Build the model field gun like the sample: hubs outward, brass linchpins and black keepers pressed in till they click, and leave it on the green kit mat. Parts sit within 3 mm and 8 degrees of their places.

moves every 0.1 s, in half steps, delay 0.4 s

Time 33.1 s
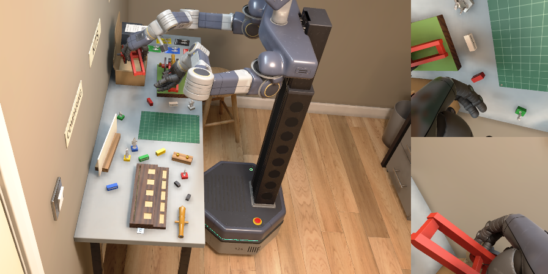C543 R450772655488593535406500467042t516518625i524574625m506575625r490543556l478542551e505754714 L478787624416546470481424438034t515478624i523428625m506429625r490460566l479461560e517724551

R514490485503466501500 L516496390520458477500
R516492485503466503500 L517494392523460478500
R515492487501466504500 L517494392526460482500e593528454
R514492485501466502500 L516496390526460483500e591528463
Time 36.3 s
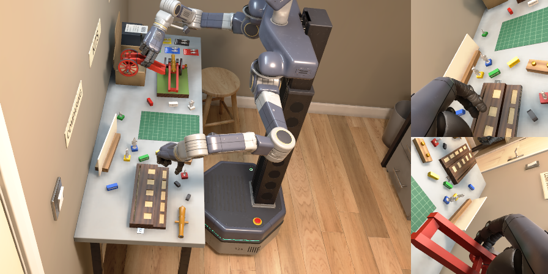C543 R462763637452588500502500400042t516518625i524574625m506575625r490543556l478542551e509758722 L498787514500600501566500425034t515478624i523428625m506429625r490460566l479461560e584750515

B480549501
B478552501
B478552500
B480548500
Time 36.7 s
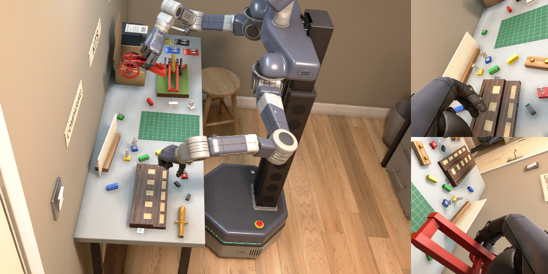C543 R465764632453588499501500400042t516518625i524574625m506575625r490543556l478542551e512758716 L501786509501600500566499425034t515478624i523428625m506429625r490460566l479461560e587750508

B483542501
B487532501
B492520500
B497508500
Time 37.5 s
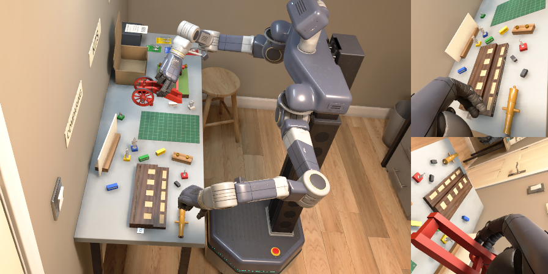C543 R482763591452588500502501400042t516518625i524574625m506575625r490543556l478542551e528758678 L519787469500600501566501425034t515478624i523428625m506429625r490460566l479461560e604750471

hold
hold
hold
hold
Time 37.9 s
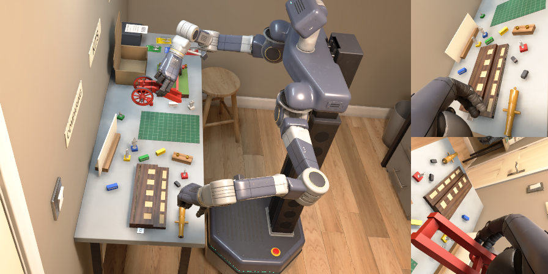C543 R481764593453588499502500400042t516518625i524574625m506575625r490543556l478542551e528758678 L518786471501600500566500425034t515478624i523428625m506429625r490460566l479461560e604750471

hold
hold
hold
R511512507
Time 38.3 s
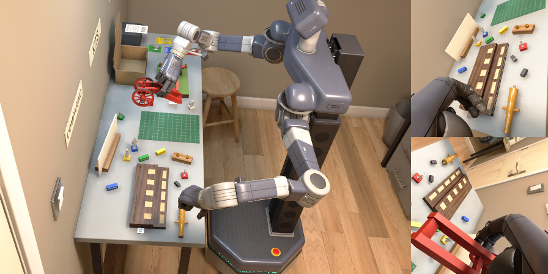C543 R482763592452588499502500400042t516518625i524574625m506575625r490543556l478542551e528758678 L518787469500600501566500425034t515478624i523428625m506429625r490460566l479461560e604750471

R518530517501500502500
R527546527499500504500
R535556531500500506500
R538558534500500506500
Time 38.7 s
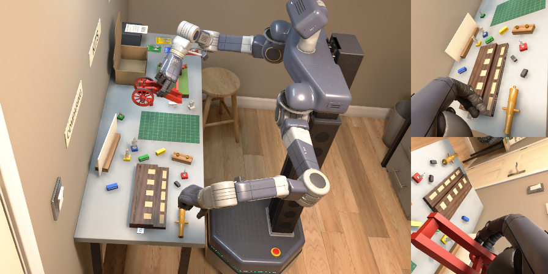C543 R482763592452588499502500400042t516518625i524574625m506575625r490543556l478542551e528758678 L518787469500600501566500425034t515478624i523428625m506429625r490460566l479461560e604750471

R538560536499500504500
R538562534501500504500e553552536
R535564533501500504500e556546533
R532566530501500504500
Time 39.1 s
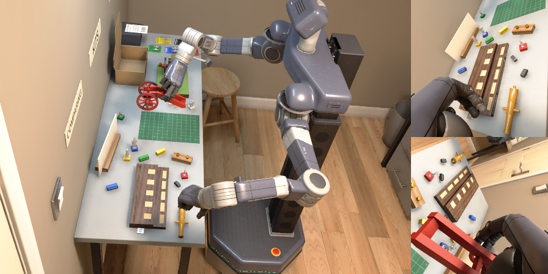C543 R487773597450587499502500400042t516518625i524574625m506575625r490543556l478542551e534768683 L518787470500600501566500425034t515478624i523428625m506429625r490460566l479461560e604750471

R529568527499500504500
R526570523499500504500
R522566518501500504500
R516552512
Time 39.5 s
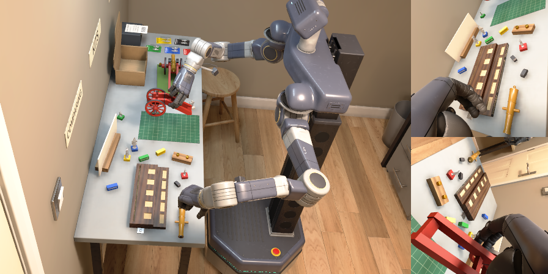C543 R495787604447585500502501400042t516518625i524574625m506575625r490543556l478542551e546780691 L518787469500600501566500425034t515478624i523428625m506429625r490460566l479461560e604750471

R511536509
R506520506
hold
hold
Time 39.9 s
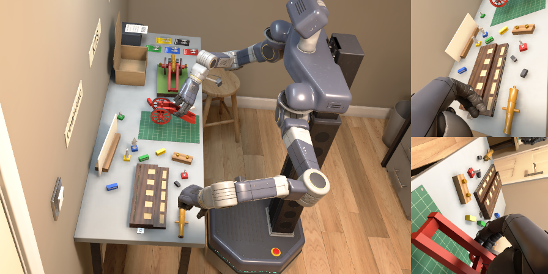C543 R500803609444583500502501400042t516518625i524574625m506575625r490543556l478542551e561792694 L518787470500600501566500425034t515478624i523428625m506429625r490460566l479461560e604750471

hold
hold
R503514503499500503500
R501528504
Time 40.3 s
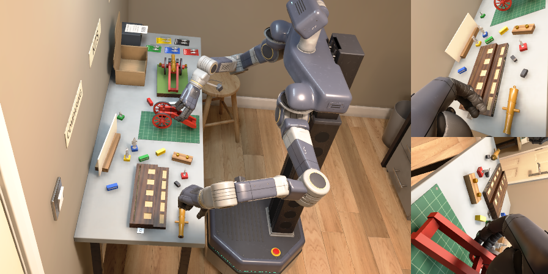C543 R501808610444583500502501400042t516518625i524574625m506575625r490543556l478542551e566795693 L518787469500600501566500425034t515478624i523428625m506429625r490460566l479461560e604750471

R501528502501498502500
R503520501
hold
R503500501
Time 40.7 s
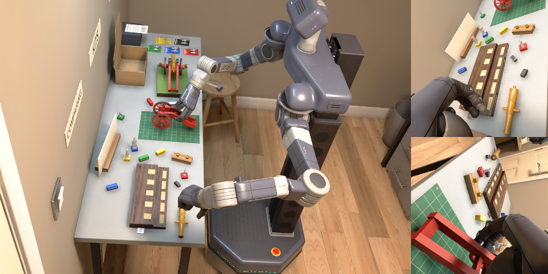C543 R501810610444583500502501400042t516518625i524574625m506575625r490543556l478542551e568796693 L518787469500600501566500425034t515478624i523428625m506429625r490460566l479461560e604750471

hold
hold
Rt500510498i499496499m500495498
Rt501500500i500499500m500499500
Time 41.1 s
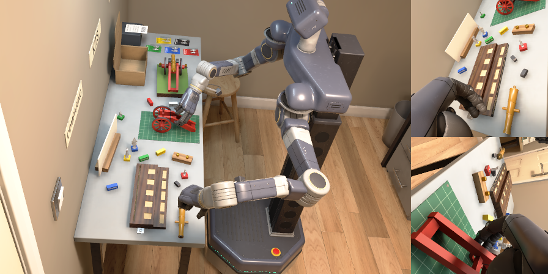C543 R501815610443582499503501400042t516518625i524574625m506575625r490543556l478542551e570798693 L518787469500600501566500425034t515478624i523428625m506429625r490460566l479461560e604750471

Rt500498500i500501500m500502500
Rt500498500i500503500m500503500
Rt499497500i500504500m500504500
R501496502t499493500i500508500m500507500r500499502l500499501
R501482502t499492500i500509500m500509500r500500504l501497503
R503466503r500499504l501498505
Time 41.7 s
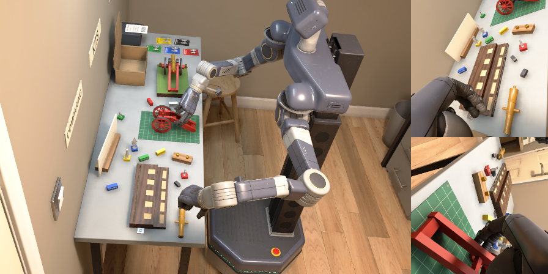C543 R501814610443582499503501400046t516515625i524576625m506576626r490543556l478542551e570798693 L518787469500600501566500425034t515478624i523428625m506429625r490460566l479461560e604750471

R503452503t500498500
R503446501r500497504l500500502
R503452501r500498504l500500502
R503462501r500499504
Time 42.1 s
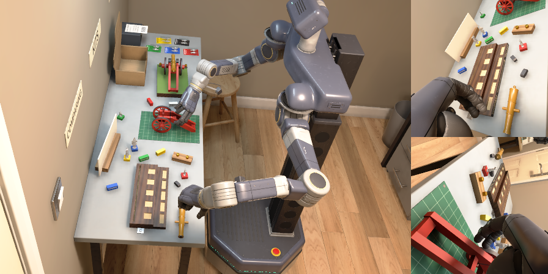C543 R501812610443582499503501400061t515508625i524585625m506584626r490542559l478539553e569797693 L518787469500600501566500425034t515478624i523428625m506429625r490460566l479461560e604750471

R503478501l501500502e485484507
Rr500500502l501500502
hold
Rl500500502
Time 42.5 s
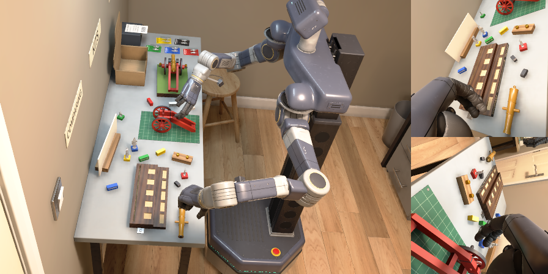C543 R501801610443582499503501400064t515507625i524586625m506587625r490540564l478539557e563793694 L518787469500600501566500425034t515478624i523428625m506429625r490460566l479461560e604750471

Rl500500501
Rt500498500i499503501m500495498
Rt500492501i496509501m499478490
Rt500485499i494515499m499464472
Rt500484498i493515497m500465460
Rt500488498i495510498m502480462
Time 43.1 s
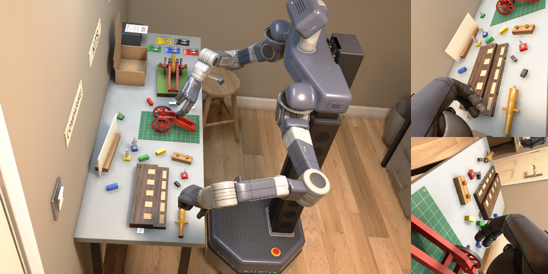C543 R501799610443582499503501400064t515507625i524586625m506587625r490540566l479539560e561791695 L518787469500600501566500425034t515478624i523428625m506429625r490460566l479461560e604750471

Rm502493477
Rm500499491
Rm500500497
hold
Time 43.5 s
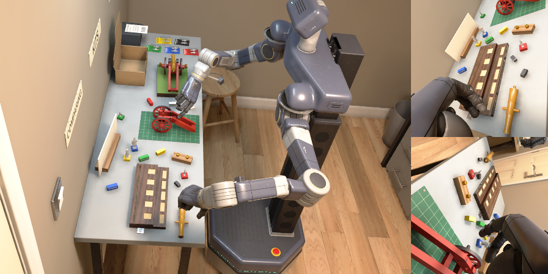C543 R501800610443582499503501400067t515494624i518601625m505550598r490540566l479539560e561791695 L518787469500600501566500425034t515478624i523428625m506429625r490460566l479461560e604750471

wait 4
R502500493499504496500t500513502i499486502 L501504504500496500500t500497500i500501500m500501500
R505502484498510494500t500517502i499482502 L499508504500490500500t501487497i500506499m500506498r500500498l500500498
R508502472500514492500t500515501i500484501 L497514505500484500500t500495499i500502499m500502499r500500499l500501500
R511502461498516488500t500510500i500489500 L497518505500480500500t501486497i500507499m500507498r500499498l500500498
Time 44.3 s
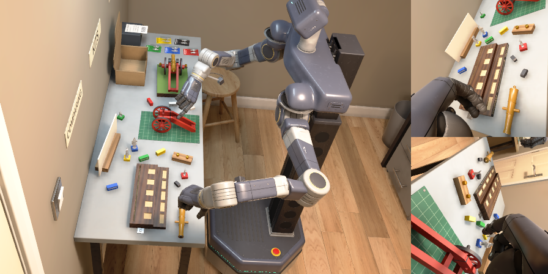C543 R501800610443582499503501400072t515487623i516606624m506544575r490540566l479539560e561791695 L518787469500600501566500425034t515478624i523428625m506429625r490460566l479461560e604750471

R512502452497522484500t500510500i500489500 L496520508500476500500t499501501i500500501m500500501r500500501l501500501
R512500446496524480500t500513500i500489500 L494522508501474502500t500493498i500504499m500504499r500500499l501500499
R513498441494526481500i500488500 L494522508499474503500t499509502i500497501m500497502r500500501l500500501
R515496441494526481500t500509500i500488500 L494522508498472501500r500500501l500500501e518504503
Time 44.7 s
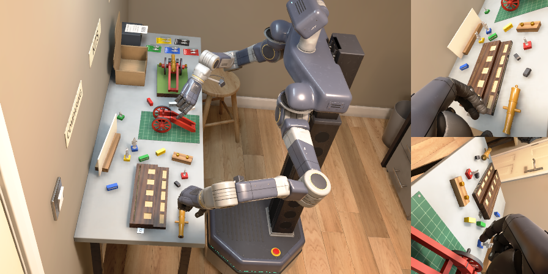C543 R502800606447585502496501400048t515503625i515589626m506544575r490540566l479539560e558791692 L518789470501600501571500430022t516469623i523432625m506433624r490460565l478461559e605751471

R516498443494526481500t500509500i500494500 L494522508500472500500m500497501
R514498443493526483500t500510500i500494500 L494522508500474500500
R514502443491526484500t500504499i501492499m500500499 L494522508500474500500
R514506445490526482500t501518495i503478494m500500497r500500498l500501498e482496449 L494524508500472500500t500501500
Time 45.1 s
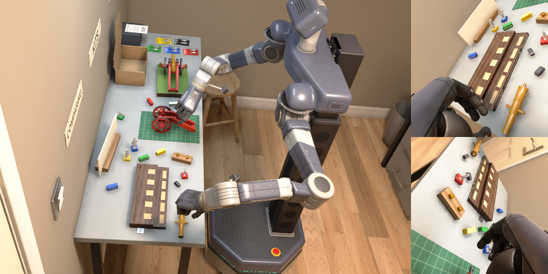C543 R505801594461592508478500402029t515516625i515575626m506544575r490540566l479539560e547790681 L516794471500600501583500445016t516466622i523435624m506435624r490460565l479461558e610755472

R513512448488526483500t500505499i500495499m500500499r500500499l501500500e488498454 L494528508498472501500
R512516450487524485500t501514497i501491497m500500498r500501498l501500498 L494530508498474501500
R512522452487524485500t499493502i498512503m500500502r500500501l500500501 L496534508500474500500
R512528457488524487500l500500501 L496534508500474500500e505506503
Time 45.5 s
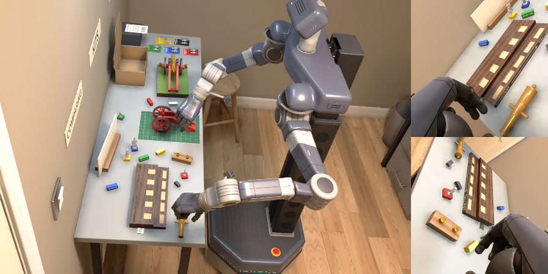C543 R508801581476597510459499409014t515526625i515566626m506544574r490540566l479539560e540789667 L514799472500600501593500464027t515474624i523432626m506432625r490460566l479461560e613756473

R510530465490520488500 L496532508498478501500e503502501
R509528474491516492500 L497526505498482501500e498504501
R505522484492512496500 L499520504500486500500e498506501
R505514490495508497500 L499512504501492502500
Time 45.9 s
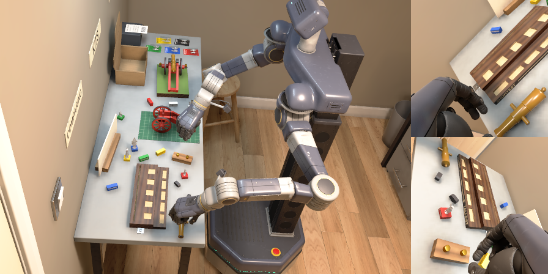C543 R511805569490599505442498419000t516537622i517555623m506544572r490540565l479539558e539790657 L513807474500600500599500484027t515475624i523432626m506432625r490460566l479461560e615758474

R503506497 L501504502
L503500501500498500500
hold
hold
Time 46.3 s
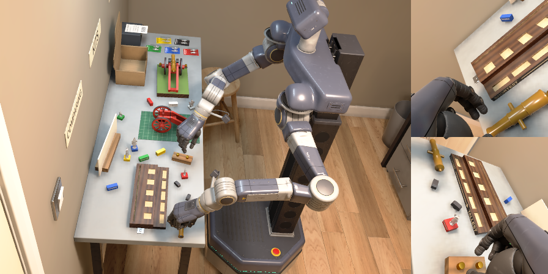C543 R513811562497600499432497427011t515528624i515565625m506544574r490540566l479539559e542793653 L512813474500600500600500499027t515475624i523432626m506432625r490460566l479461560e615759474

R501518504 L501514502
R501534504499498498500 L499528503498502501500
R501536504 L499534503
R501530504 L501532502
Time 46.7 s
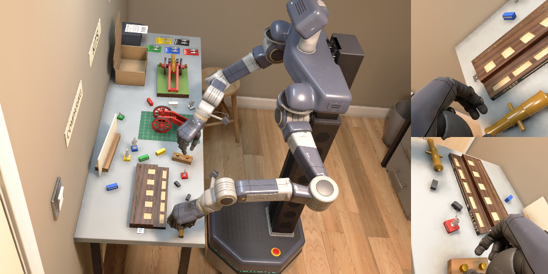C543 R513812561498600498430497428012t515528624i515565625m506544574r490540566l479539559e542794652 L511814475500600500600500501027t515475624i523432626m506432625r490460566l479461560e615760474

R503518503 L503528501
L503522503e496506501
R501500502 L501512502
hold
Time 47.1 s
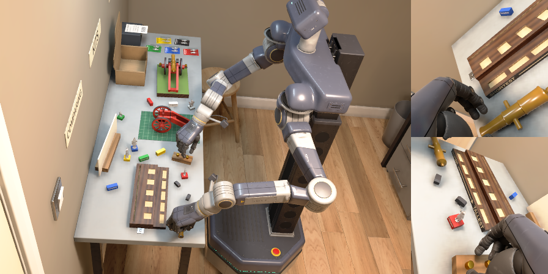C543 R513818561499600498431498428012t515528624i515565625m506544574r490540566l479539560e545796654 L511819475500600500600500500027t515475624i523432626m506432625r490460566l479461560e615763475

hold
hold
hold
hold
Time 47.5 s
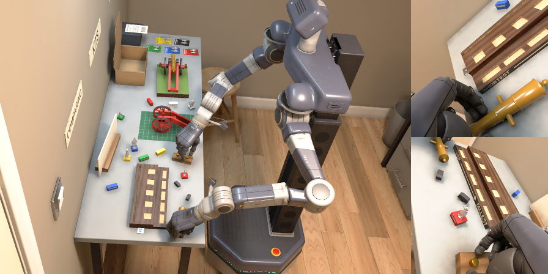C543 R513821562499600498431498428012t515528624i515565625m506544574r490540566l479539560e546797654 L511825475500600500600500500027t515475624i523432626m506432625r490460566l479461560e614765476

L504498501
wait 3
Rt500505500i500495500 Lt500495500i500506500m500504500
hold
Rt500505500i500495500 Li500506500m500504500
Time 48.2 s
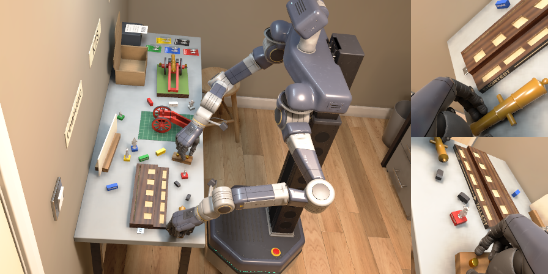C543 R513821562499600498431498428012t515528624i515565625m506544574r490540566l479539560e546797654 L511825475500600500600500500027t515475624i523432626m506432625r490460566l479461560e615765476

Rt500504500i501495500 Lt500496500i500506500m500505500
Rt500499500i501495500 Li500506500
Rt500502499i500498499 Lt500499500i500502499m500505500
Rt501507498i501494498m500500499r500500499l500500499 L501498502t500501500m500505500
Rt501513496i501491496m500500497r500500497l501500497 Li500500499m500505500
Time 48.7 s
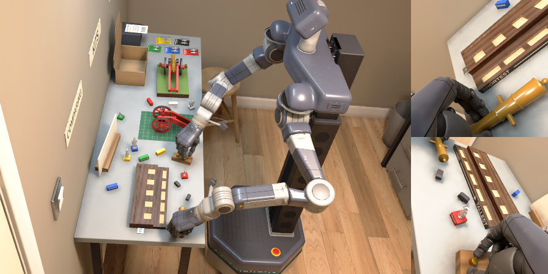C543 R513821562499600498431498428005t515531624i515561626m506544574r490540566l479539560e546797654 L511825475500600500600500500018t515470624i523438626m506436625r490460566l479461560e615765476

Rt501508498i501494498 Lt501493498i500505499m500501499
Rt500506499i501493498m500500497r500500497 L503498501t501486497i499507499m500502498r500500497l500500498
Rt500504499i501495498m500500497r500500497l500500498 Lt502482495i499508498m500504497l501500497
Rm500500497l500500498 Lt501484495r500500497
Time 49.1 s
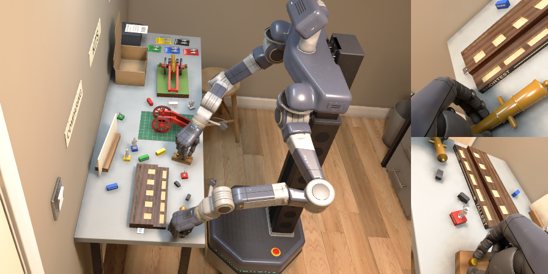C543 R513821562499600498431498428002t515533624i516557625m506544574r490540566l478539559e546797654 L511825475500600500600500500015t515471625i524440625m506441626r490460566l479461560e615765476

Rm500500497r500500497l500500498 Li498510497m499507497r500500497l501499497
Ri501496499m500500497r500501498l500501498 Lt501486496r500500497
Lt502486496r500500497l500500498
Lr500500497l500500498
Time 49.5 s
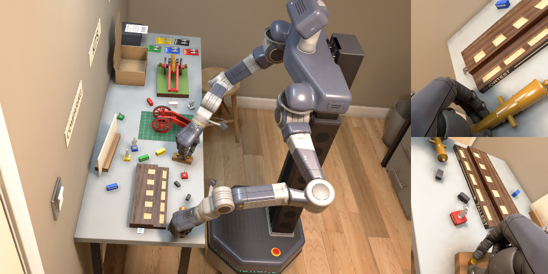C543 R513821562499600498431498428001t515534624i516557625m506544570r490540562l479539556e546797654 L511825474500600500600500500012t515468624i524441626m507441625r490460564l479461557e615765476

R503498501t501504499m500500498r500501499l500501499
R503494501 L503488501r500499497l500499498
R503486501 L501472502
R503478501 L498458515500506500500
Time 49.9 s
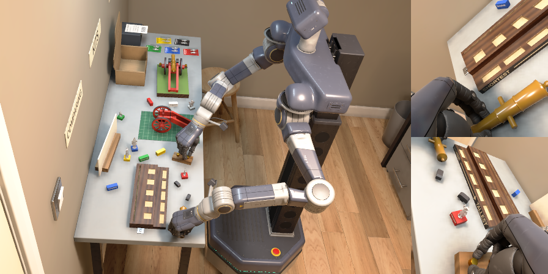C543 R513821562499600498431498428001t515534624i517557625m507544567r490541559l478540554e546797654 L511825475500600500600500500012t514468624i523441626m506441625r490460560l479460555e615765476

R503476501 L492452540500516500500m500505498r499499499l500499499
R500472506 L485454565500524500500
R499468511500498500500 L480462584501530502500e470484491
R493464525499496503500 L479468593501534502500r500498499l500500499e462488491
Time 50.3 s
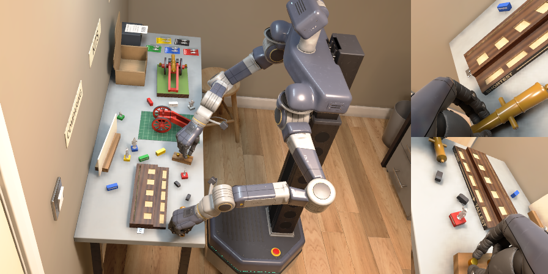C543 R513819562499600498431498428001t515534624i517557625m507544565r490541559l478541553e545797654 L511821475500600500600500499012t515469624i523441626m506441625r490459557l479459552e615764475

R487464546497492503500 L478472597501534502500e455488491
R484466564497488503500e503496551 L476472598501532502500
R481466573497486503500 L476474598501530502500
R480468575495486504500 L478476597501530502500
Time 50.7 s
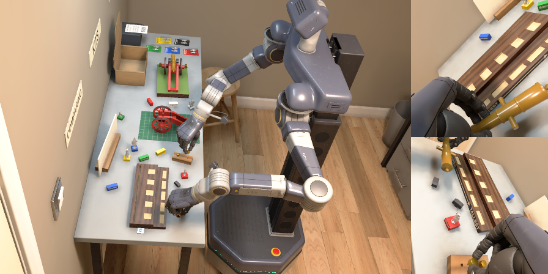C543 R513812563498600498432497427001t515534624i517557625m507544565r490541559l478541553e543795654 L507812490499600500598501480012t515469624i523441626m506441625r490458557l478458552e611760473

R480470575494488502500 L478480597503530501500
R478474576496488501500 L478480597503528501500e428494506
R478476576497488503500 L478482597501528502500e423488509
R478478578497488503500 L476482598501528502500e423492514
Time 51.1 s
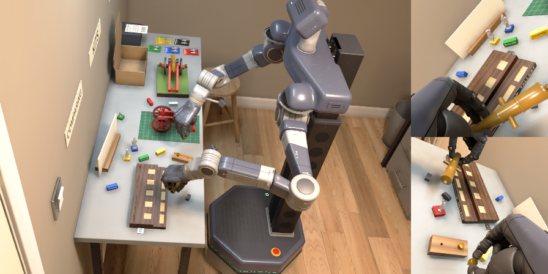C543 R508805577496600495439493421001t515534624i517557625m507544565r490541559l478541553e544794664 L501807511498600500590502456012t515469624i523441626m506441625r490457556l478459551e600757472

R478480578497488503500 L476482598503528501500e419494521
R476480579496488501500 L476484598503528501500
R477480581496488501500 L478486597501528502500
R479482580496488501500 L478488597503528501500
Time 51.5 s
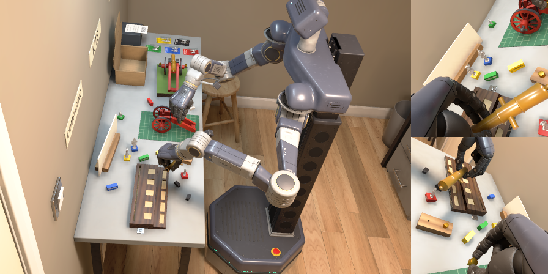C543 R503799593494599491447489416001t515534624i517557625m507544565r490541559l478541553e549795675 L496803533497600501578503437012t515469624i523441626m506441625r490457556l478459551e584756473

R478484578496490501500t502505499r500501499 L476488598503528501500e419498548
R478484578497490503500 L476490598501530502500e420494554
R478484578497488503500 L476492598501530502500e423498562
R478484578496488501500 L478494597503530501500e427502569
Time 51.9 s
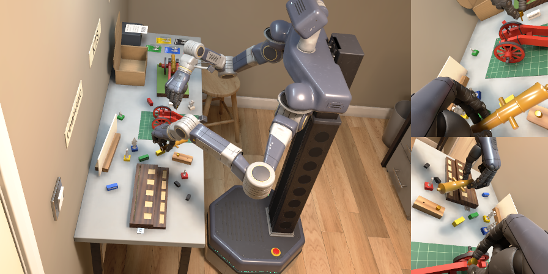C543 R497795611494599487455486412001t515534624i517557625m507544565r490541559l478541553e554794683 L490800554497600503562504422012t515469624i523441626m506441625r490457556l478459551e566755479

R476482579494488502500 L478494597503530501500e431502576
R476482577494488502500 L476496598503532501500e438504582
R478482576496488501500 L476498598503534501500e443506591
R480482571498490501500 L479502593503534501500i499510496e448502596
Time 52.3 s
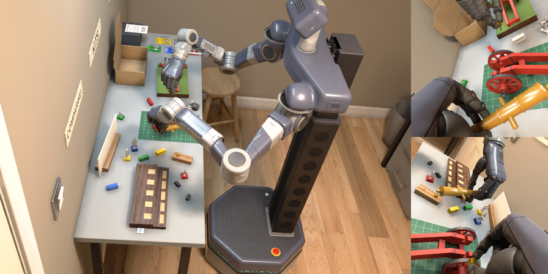C543 R492792628493598483463482409001t516534624i517557625m507544565r490542558l478541553e556792689 L484798576498600504542505409012t515469624i523441626m506441625r490457556l478459551e548755491

R483484560498492501500 L479506588503534501500
R489486545498494501500 L483514568503526501500
R493488531498494501500 L494526535501514502500
R497492516 L500524508501506502500
